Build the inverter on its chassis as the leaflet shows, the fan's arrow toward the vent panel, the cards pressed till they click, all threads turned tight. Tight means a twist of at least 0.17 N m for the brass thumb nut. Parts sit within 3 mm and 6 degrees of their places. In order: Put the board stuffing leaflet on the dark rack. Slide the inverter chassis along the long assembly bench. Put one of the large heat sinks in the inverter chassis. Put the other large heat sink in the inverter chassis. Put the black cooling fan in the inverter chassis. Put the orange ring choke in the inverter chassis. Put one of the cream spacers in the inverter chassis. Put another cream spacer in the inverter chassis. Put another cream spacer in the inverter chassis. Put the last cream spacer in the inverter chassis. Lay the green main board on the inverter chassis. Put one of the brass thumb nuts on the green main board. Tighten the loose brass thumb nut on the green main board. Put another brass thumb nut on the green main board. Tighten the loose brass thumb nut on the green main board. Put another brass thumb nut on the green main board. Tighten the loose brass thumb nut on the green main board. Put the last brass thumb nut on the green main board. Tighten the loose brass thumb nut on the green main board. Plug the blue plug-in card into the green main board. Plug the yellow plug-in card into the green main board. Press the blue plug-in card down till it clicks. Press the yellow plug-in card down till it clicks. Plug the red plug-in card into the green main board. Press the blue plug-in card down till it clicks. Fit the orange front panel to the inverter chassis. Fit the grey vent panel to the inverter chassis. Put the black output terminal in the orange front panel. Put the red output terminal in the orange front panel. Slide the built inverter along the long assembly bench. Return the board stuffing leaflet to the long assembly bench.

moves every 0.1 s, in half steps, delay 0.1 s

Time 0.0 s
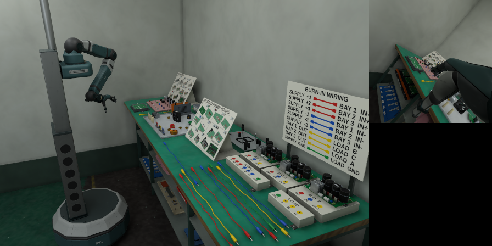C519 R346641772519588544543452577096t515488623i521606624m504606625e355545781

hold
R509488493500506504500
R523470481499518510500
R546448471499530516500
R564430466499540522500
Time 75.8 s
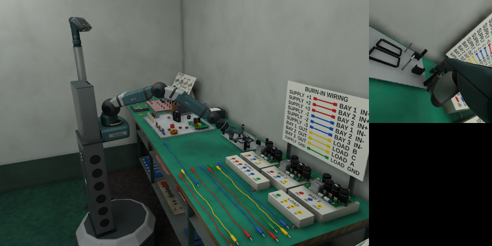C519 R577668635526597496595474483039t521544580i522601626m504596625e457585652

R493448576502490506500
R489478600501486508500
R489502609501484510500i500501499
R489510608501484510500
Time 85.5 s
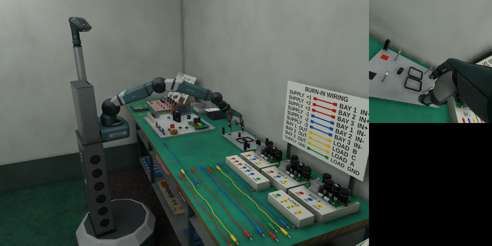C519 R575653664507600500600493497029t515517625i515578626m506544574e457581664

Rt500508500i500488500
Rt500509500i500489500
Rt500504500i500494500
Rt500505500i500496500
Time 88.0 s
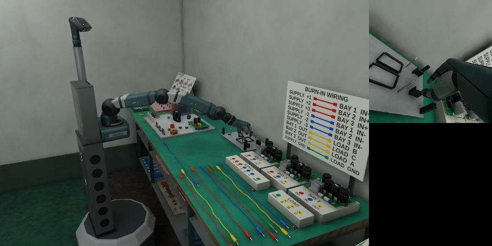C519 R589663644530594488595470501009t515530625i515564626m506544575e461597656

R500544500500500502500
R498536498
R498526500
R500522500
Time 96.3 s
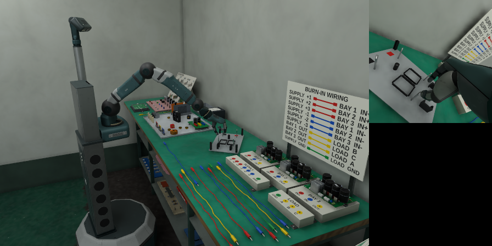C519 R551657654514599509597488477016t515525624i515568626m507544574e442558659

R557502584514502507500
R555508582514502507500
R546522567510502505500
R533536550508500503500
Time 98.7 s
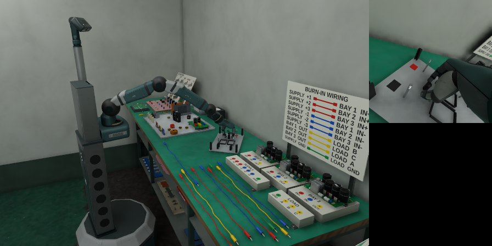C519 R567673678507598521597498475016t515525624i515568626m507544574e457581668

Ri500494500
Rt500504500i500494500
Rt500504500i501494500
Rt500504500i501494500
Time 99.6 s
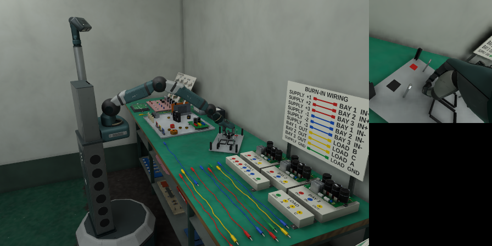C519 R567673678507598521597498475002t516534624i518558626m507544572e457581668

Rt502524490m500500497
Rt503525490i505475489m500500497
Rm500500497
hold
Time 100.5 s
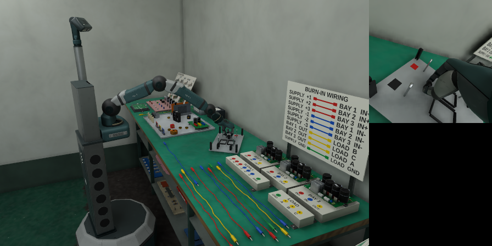C519 R565673678507598519598497478000t516538623i515562627m507544565e456579668

R451498489492490503500t502520492i506470487m500501498
R445500486490490503500
R441500484490490503500
R441500484490490505500
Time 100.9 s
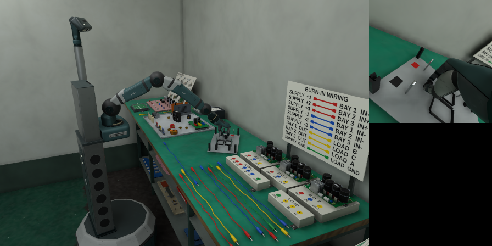C519 R557673677506599513599496486000t516542622i515566627m507545563e452572668

R441500482490488505500
R443500482490488505500i506466486
R443500482490490505500
R441500482490490505500t502515493
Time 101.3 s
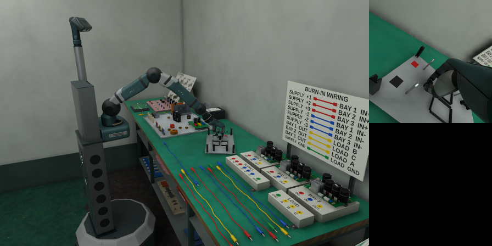C519 R548673675504600507600497494000t516543622i515567627m507545563e449567668

R441500482490488503500
R443500482490488503500
R451502485492492505500
R459502487494494506500
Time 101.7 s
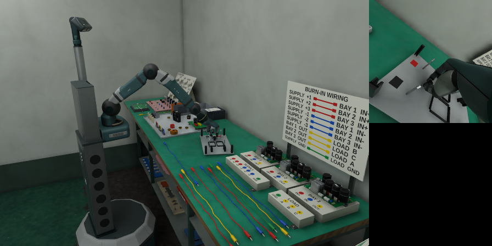C519 R538673673503600499600497503000t516544621i516567628m507545563e444560667

hold
R481502491
hold
hold
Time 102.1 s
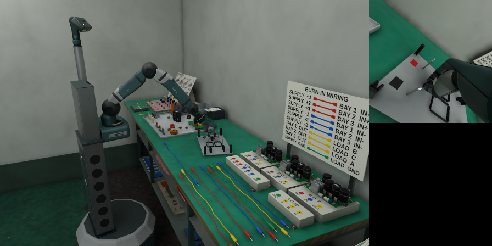C519 R536673673502600498600498505000t516544621i516567627m507545563e443559667

R473500490496496502500
R455500487492490503500t502515493
R441502484490488505500
R437502484490488505500
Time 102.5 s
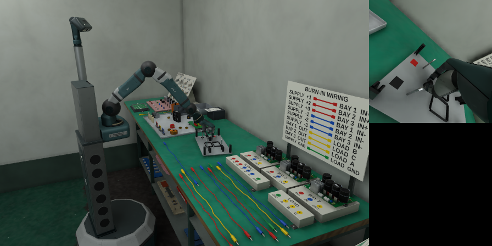C519 R531673672502600494600499509000t516544621i516567627m507545563e441557667

R437502484490488505500t502513494
R437502484490488505500
R435502484490488505500
R437502484490488505500
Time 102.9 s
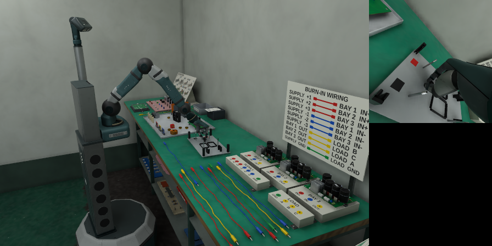C519 R519673669501599486598501519000t518549619i516566627m507545563e435551667

R445502486490488503500t500508496
R463500486492492501500t500508496i504475488
R478504495496496502500
hold
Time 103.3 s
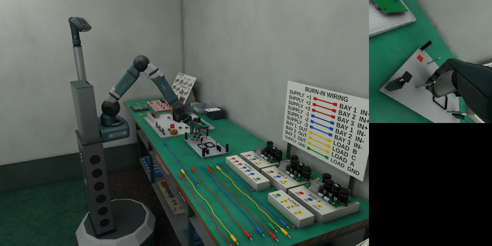C519 R511673667501598481597504525000t518549619i516555625m507545563e431548666

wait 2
R500500500
Rt499503499i503483493m500501498
R502500500t499495502i502491497m500501497
Rt498488503i500499500
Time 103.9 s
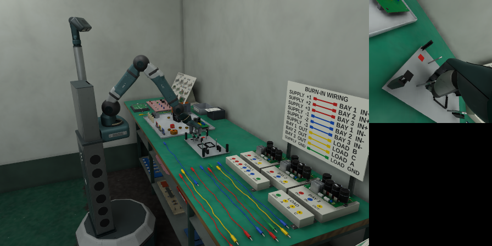C519 R511673667500598481597504525000t517548619i517555625m507545562e432548666

Rt498488503m500499502
Rm500499505
Rt499496502i500500501m499498514
Rt499491501i499506502
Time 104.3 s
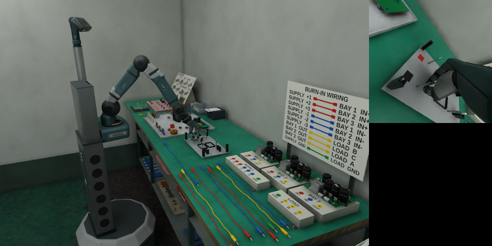C519 R511673667500598481597504525000t516537622i517554625m507545563e432548666

R506500500t499486501i498519501
R510498501502502500500t500487501
R508500501i499512499
hold
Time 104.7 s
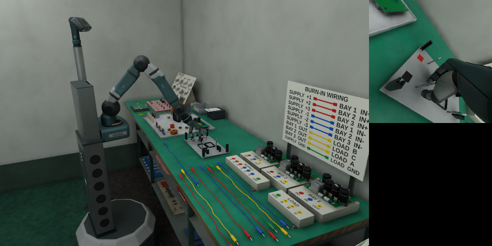C519 R512673668500598482597505525017t515523624i516568626m506544574e432549666

Rt500499500i499505500
Ri499506500
R504498498t500501500
Ri499506500
hold
Ri498506500
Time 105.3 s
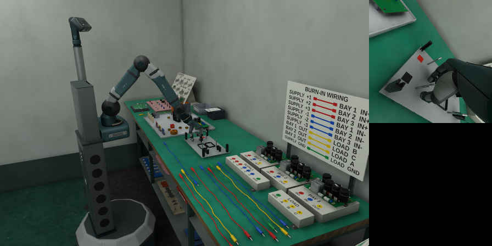C519 R512673668500598482597505525019t515522624i516570625m506544574e432549666

hold
Ri498506501
R504496496
R500480498i498506501
R498456500
R494426504500500502500i498504500
R491408509499498508500
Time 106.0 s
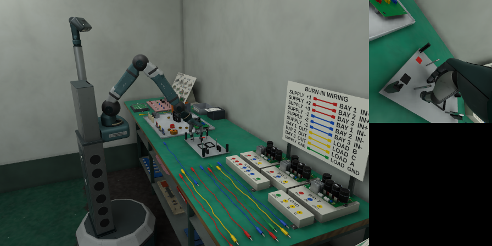C519 R512669668500598482597505525021t515522624i515574626m506544574e429547666

R485422519499496516500i500498500
R480448527499494522500i501497500
R484470525499494520500
R489480517499496514500
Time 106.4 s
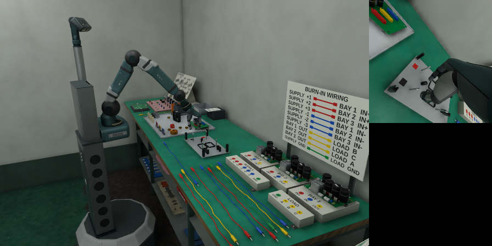C519 R508653672489598481595516528021t515522624i515574626m506543574e419540668

R493490508
Ri500499500
R500500502500500502500
hold
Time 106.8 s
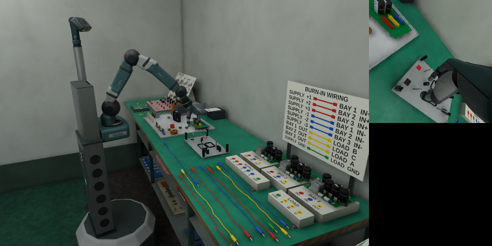C519 R507651674485597481593520529021t515522624i515573626m506543574e419540668

hold
Rt506503500i504498500m500492500
Rt519513500i506487500
Rt519513500i505476493
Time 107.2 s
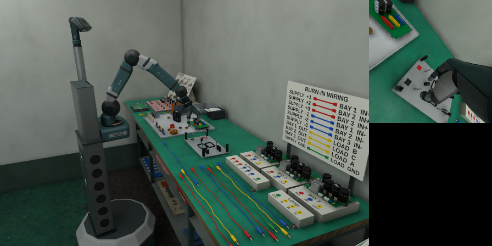C519 R507651674485597481593521529019t516523624i516573626m506542575e419540668

Rt517510499i502476492
Rt515505497i500481491
Rt513502497i499490495
Rt513501497
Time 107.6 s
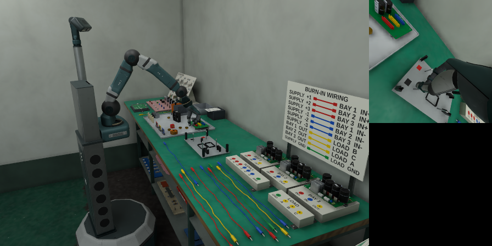C519 R507651674485597481593521529000t539535624i521547619m506536574e419540668

Rt512500497
Rt511501497
Rt511501496
Rt511502495
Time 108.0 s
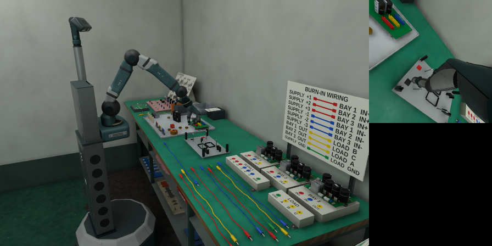C519 R507651674485597481593521529000t556536619i520542616m506536574e419540668

Rt510502495
R498500504500498500500t509502495
R490502523498490502500t508501495
R479506549496480504500t507501496
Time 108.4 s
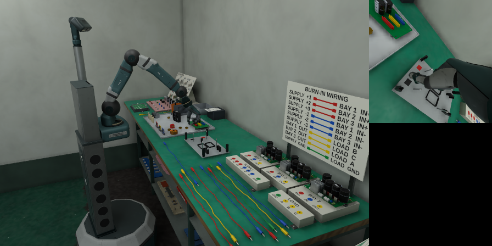C519 R506651674485597481593521530000t567538614i520542616m506536574e419540668

R467508576494470506500t506501496
R460508594491460507500t506502496
R455508603491456509500t506502495
R453508605491456509500
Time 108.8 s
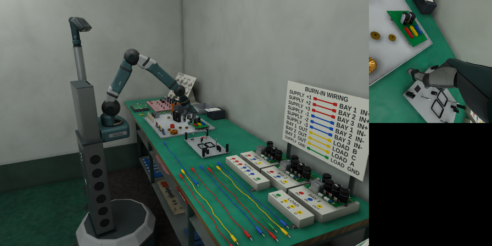C519 R500652688486595473584526547000t575539609i520542616m506536574e417539673

R453510607491456507500
R453510607491454507500
R453510607489454507500
R453508607489454507500
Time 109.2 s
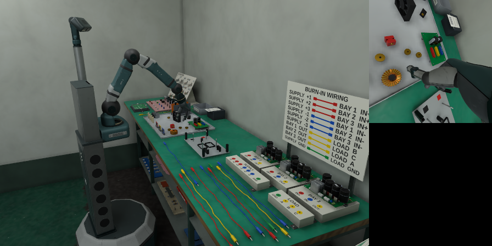C519 R491654709491592463563534570000t579541605i520542616m506536574e416540681

R451510609491454507500
R451510607492454505500
R449510607492454505500
R449508605492456505500
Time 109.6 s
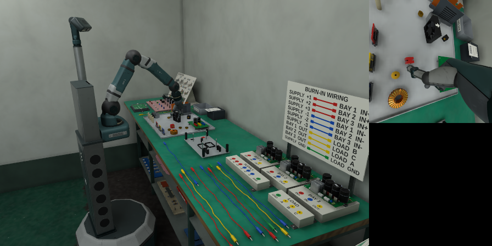C519 R481656733503589454531543585000t579541605i520542616m506536574e416543693

R449510605490456505500
R451510603490456505500
R451508603492458503500
R451508603492458503500
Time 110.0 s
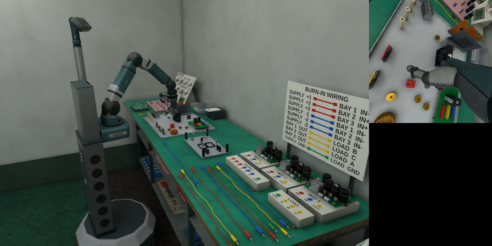C519 R471658754515586450501550587000t579541605i520542616m506536574e415549705

R451508601492458503500
R451510601490458503500
R451510599492460503500
R451510599492462503500
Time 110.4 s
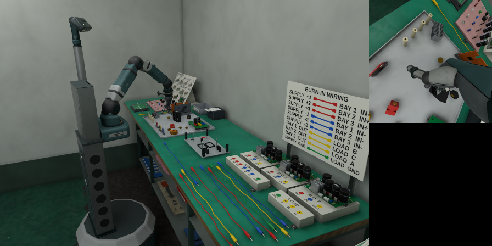C519 R462660775528583451473555579000t579541605i520542616m506536574e414558718

R452510597492462503500
R453510597492462503500
R460508588492468503500
R465506572494474504500
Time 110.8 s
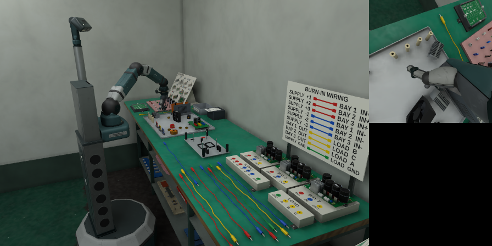C519 R452661796539581455452559565000t579541605i520542616m506536574e411571731

R477504551496480502500
R486502533498488502500
R493502516500494500500
hold
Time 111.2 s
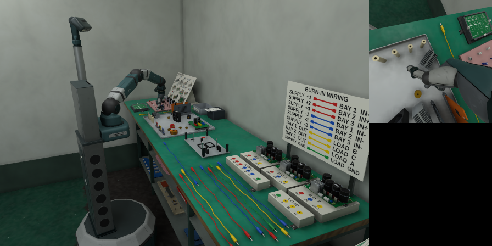C519 R448662806543580457443560556000t579541605i520542616m506536574e410579736

hold
hold
hold
R481504515t500502499
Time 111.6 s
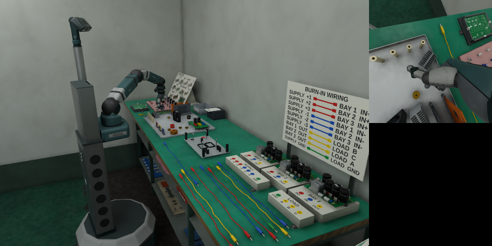C519 R448662806543580458443560556000t579541605i520542616m506536574e410579737

R462510530
R449516539498502500500
R451520537
R468530524
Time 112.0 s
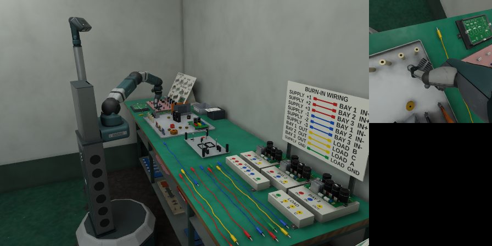C519 R440665813543580457443560556000t580543604i520542616m506536574e407583740

R485538509
R496538500
R498530496
R498516496
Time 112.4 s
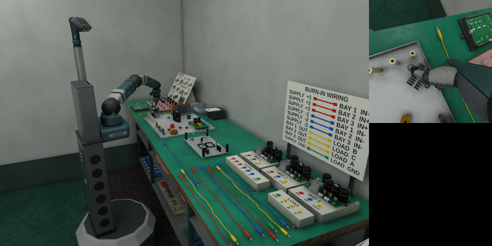C519 R437673814542580457443560556000t579543604i520542616m506536574e405589743

hold
R500500500
hold
Rt491489508
Rt490490508
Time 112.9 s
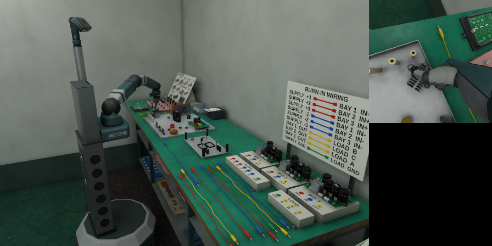C519 R436673814543580457443560556000t579543604i520542616m506536574e405589743

Rt486505507
Rt483516503
Rt484515503
Rt484515502i500498499
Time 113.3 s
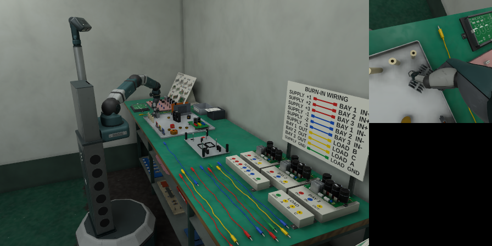C519 R436673814543580457443560556000t568539612i520544617m506536574e405589743

Rt483515502i500495498
Ri500493497
Rt487512502
hold
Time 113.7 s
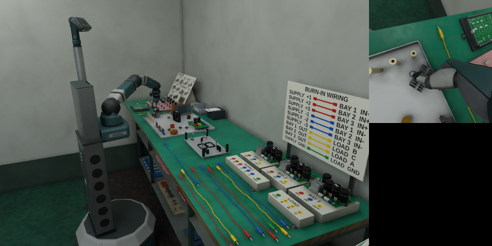C519 R436673814543580457443560556000t567539613i520543618m506536574e405589743

hold
hold
R500496500
R500486500
R502464500
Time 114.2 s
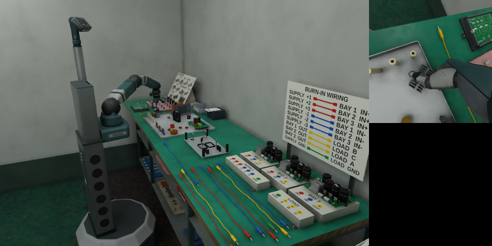C519 R436673814542580457443560556000t568539613i520543618m506536574e405589743

R502440496
R509416485
R518410465
R536432434500502500500
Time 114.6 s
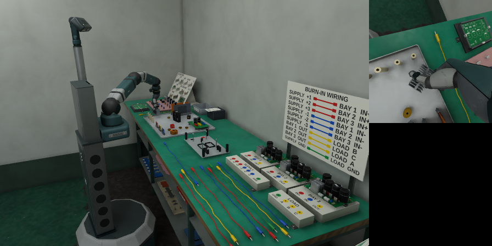C519 R438659812543580457443560556000t568539613i520543618m506536574e405578738

R552466409500504500500
R559488396500506500500
R559496394500506500500
R559498392500506500500
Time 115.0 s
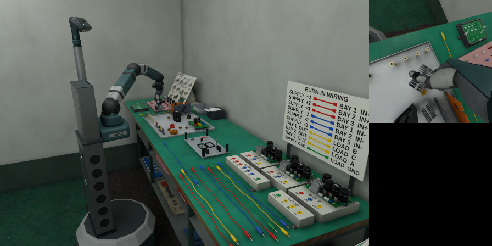C519 R448652793542580457445560558000t568539613i520543618m506536574e409561725

R561500392500508500500
R561498394500508500500
R561498396500510500500
R559498394500510500500
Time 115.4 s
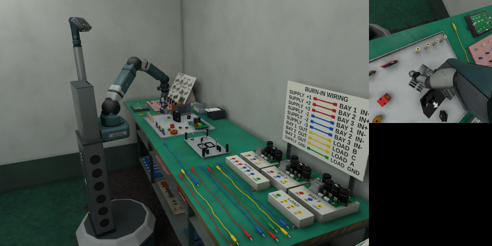C519 R459652773540580455448560561000t568539613i520543618m506536574e412554715

R559498394498512500500
R561498394500512500500
R561498396500512500500
R561498396500514500500
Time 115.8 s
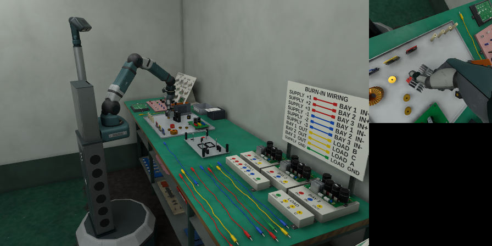C519 R472652750536580452454560565000t568539613i520543618m506536574e416548704

R561498394500514500500
R561498394500514500500
R561498396500514500500
R561500396500516500500
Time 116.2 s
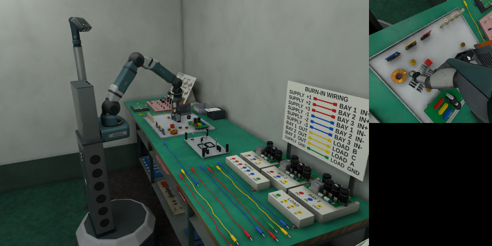C519 R484652728532580449461560570000t568539613i520543618m506536574e420546694

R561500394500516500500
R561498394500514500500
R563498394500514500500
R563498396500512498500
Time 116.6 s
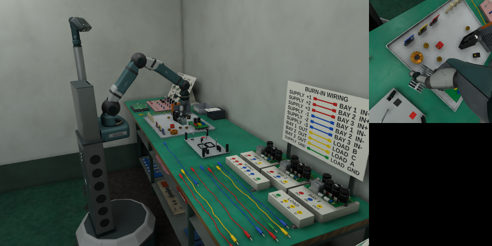C519 R497652705526580446468560573000t568539613i520543618m506536574e426547685

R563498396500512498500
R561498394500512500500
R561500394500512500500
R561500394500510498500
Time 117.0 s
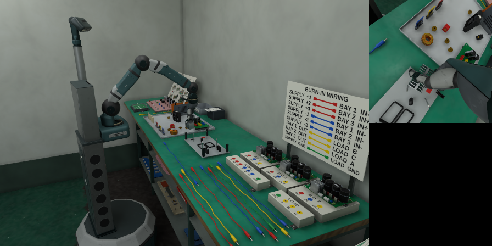C519 R511652680521580443476560576000t566541613i520542617m506536574e435551674

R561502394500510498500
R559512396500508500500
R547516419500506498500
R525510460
